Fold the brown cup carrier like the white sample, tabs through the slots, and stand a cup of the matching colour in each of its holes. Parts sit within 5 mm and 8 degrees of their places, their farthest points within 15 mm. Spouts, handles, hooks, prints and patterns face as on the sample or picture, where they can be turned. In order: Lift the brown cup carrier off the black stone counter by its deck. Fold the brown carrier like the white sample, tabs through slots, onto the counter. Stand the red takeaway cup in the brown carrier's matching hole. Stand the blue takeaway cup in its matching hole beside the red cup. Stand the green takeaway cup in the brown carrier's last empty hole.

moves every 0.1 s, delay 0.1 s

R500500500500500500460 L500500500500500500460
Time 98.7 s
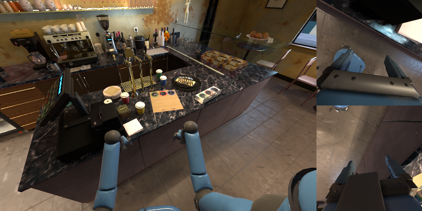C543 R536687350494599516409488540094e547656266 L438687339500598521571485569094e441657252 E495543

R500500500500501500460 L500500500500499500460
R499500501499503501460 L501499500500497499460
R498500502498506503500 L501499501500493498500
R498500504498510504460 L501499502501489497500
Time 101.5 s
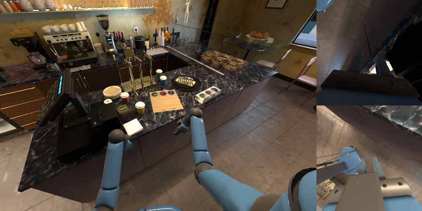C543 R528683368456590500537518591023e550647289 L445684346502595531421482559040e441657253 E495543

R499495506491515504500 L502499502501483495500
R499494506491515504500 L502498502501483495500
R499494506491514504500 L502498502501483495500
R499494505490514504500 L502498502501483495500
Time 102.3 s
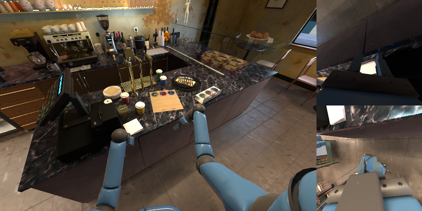C543 R528677374444582496569549553023e553642297 L447683348499594534400496506040e442657253 E495543

R500493505489514504500 L501499501501489497500
R500492505489514504500 L501499501500493498500
R500492506489513504500 L501499500500497499500
R500493506489513504500 L500499500500499500500
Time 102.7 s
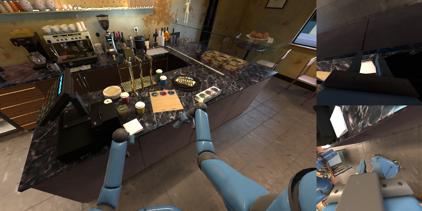C543 R528674376438579496574560532023e555640300 L447683348498594534400500494040e442656254 E495543

R501492506489513504500
R501491505488513504500
R501491505488513504500
R501491506488512504500
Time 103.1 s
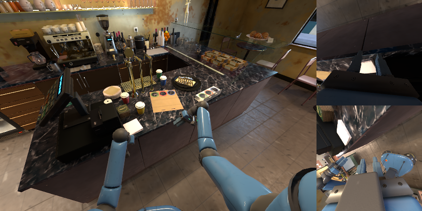C543 R528670379432573495573568501023e557637303 L447683348497594534400500493040e442656254 E495543

R501491505488512503500
R502490505488512503500
R502490505487512504500
R502491505487511504500
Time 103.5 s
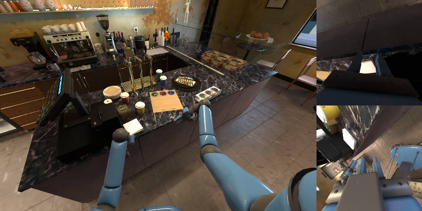C543 R529666382427568494567570474023e559634306 L447683348497594534400500493040e442656254 E495543

R501493504491508503500
R501496502496504501500
hold
hold
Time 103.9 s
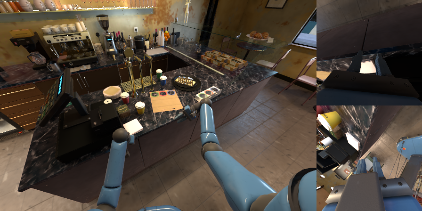C543 R529664383425566494563569463023e559633308 L447683348497594534400499494040e442656254 E495543

R499500500500500500500
R500497501496503501500
R501494503493506502500
R501495503494506502500
R501497502496504501500
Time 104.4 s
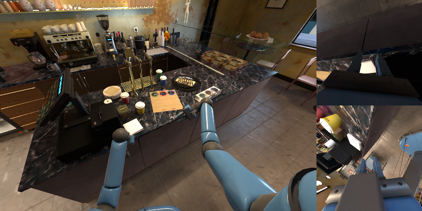C543 R529663384423563494558567454023e560632309 L447683348497594534400500494040e442656254 E495543

R501498500498502501500
hold
hold
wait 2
B502498500
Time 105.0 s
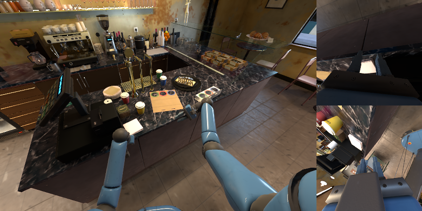C543 R530662384422563494557566452023e560632309 L447683348497594534400500494040e442656254 E495543

B505495500
R500500501 B507493501
B509491501
B511488501
